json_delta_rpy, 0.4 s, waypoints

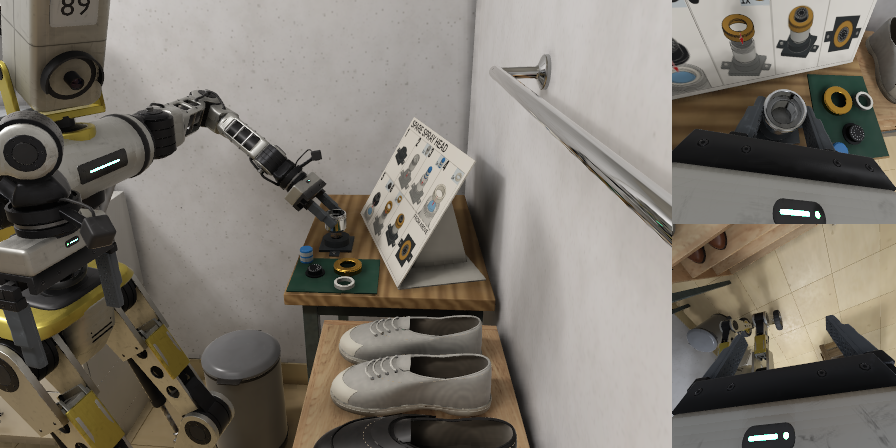R 332 -326 1050, 0 0 -100, 0 -100 0, 110. L 399 391 894, 76 -3 -65, -4 -100 0, 51. Base. Camera 783 -708 1378, -30 87 -39, 95 31 -4

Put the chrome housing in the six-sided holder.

{"right": {"position": {"x": -0.2, "y": -0.2, "z": -0.3}}, "left": {"position": {"x": -0.4, "y": 0.3, "z": -9.4}, "rotation": {"roll": 0.2, "pitch": 0.1, "yaw": -5.8}, "grip": 0.37}}
